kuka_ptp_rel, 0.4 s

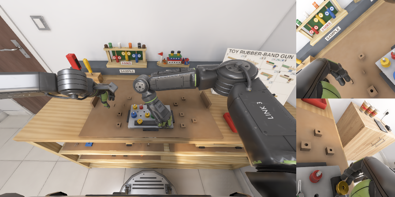R joints 98 10 -106 92 116 -107 -149, 366 -65 51, 0 -1 -100, -65 -76 1, 32, tips 18 24 125, 23 73 127, 7 68 125, -10 40 66, -21 39 60. L joints 122 57 -117 131 -113 68 -103, 429 194 127, 0 1 -100, -100 6 0, 34, tips 16 -22 124, 24 -71 125, 6 -71 125, -10 -40 66, -21 -39 59. Torso joints 362. Base. Head 0 46. Camera 102 3 492, 69 0 -72, 0 -100 0

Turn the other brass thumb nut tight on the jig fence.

R: PTP_REL {A1 0.15, A2 -0.42, A3 -0.08, A4 0.35, A5 -0.52, A6 -0.47, A7 -0.62}
R: GRIP(5.9)
R: SET_thumb({thumb_x 1.8, thumb_y 20.4, thumb_z -7.5})
R: SET_index({index_x -1.1, index_y -8.8, index_z -3.8})
R: SET_middle({middle_x -1.0, middle_y -8.6, middle_z -4.0})
R: SET_ring({ring_x 0.6, ring_y -0.4, ring_z -2.3})
R: SET_little({little_x -0.6, little_y 0.1, little_z -2.3})
L: PTP_REL {A1 0.03, A2 0.12, A3 -0.01, A4 0.09, A5 -0.02, A6 0.01, A7 -0.02}
L: GRIP(33.8)
